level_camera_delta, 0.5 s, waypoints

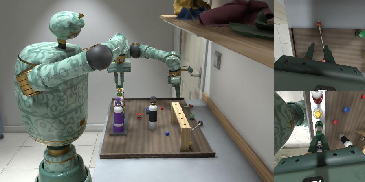R -88 373 1181, 0 100 -1, 98 0 21, 13. L 234 480 1345, 19 98 8, -18 11 -98, 31. Base. Camera 570, 0 32 95, 100 0 0

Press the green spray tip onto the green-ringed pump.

R500500500500500500487 L566541510488451491500 B500500500
